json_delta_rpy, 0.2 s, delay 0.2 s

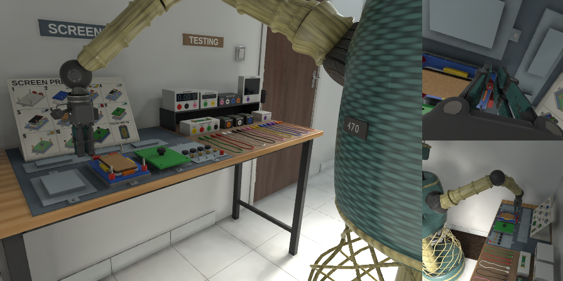R 797 -438 63, 0 0 -100, 58 -82 0, 15. Base. Camera 487 412 349, -10 -95 -29, -99 10 3

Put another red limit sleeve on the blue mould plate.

{"arm": {"position": {"x": 1.4, "y": -1.4, "z": -1.7}, "grip": 0.00}}
